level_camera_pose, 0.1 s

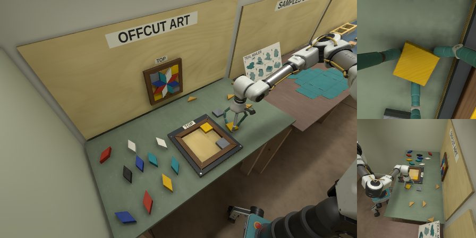R 284 770 649, 0 100 0, -97 0 -24, 58, tips 0 -33 199, 33 17 200, -32 17 199. Base. Camera 788, -4 73 68, 100 5 0
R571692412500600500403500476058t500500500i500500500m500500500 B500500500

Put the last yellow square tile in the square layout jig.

R570687412500600500403500476044t500502500i493498499m507498499
